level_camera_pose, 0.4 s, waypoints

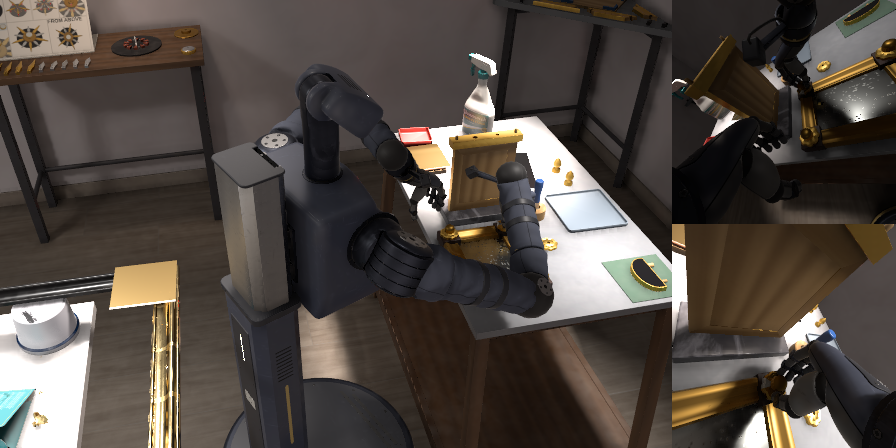R 425 1082 1442, -1 100 0, 47 0 88, 24, tips 15 27 125, 21 67 126, 4 66 125, -12 67 122, -28 69 109. L 208 1034 1417, 0 100 0, -83 0 -56, 58, tips 15 -10 124, 21 -84 126, 4 -83 125, -12 -84 122, -28 -86 109. Base. Camera 1887, -1 60 80, 100 2 0
R606771610499600500547500588024t500500500i500500500m500500500r500500500l500500500 L552758604500600500417500444058t500500500i500500500m500500500r500500500l500500500 B500500500

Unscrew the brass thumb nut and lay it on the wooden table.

R606771611500600500580500559005t501503500i500496500m501496500r500493500l500493500 L552758604500600500417501444058
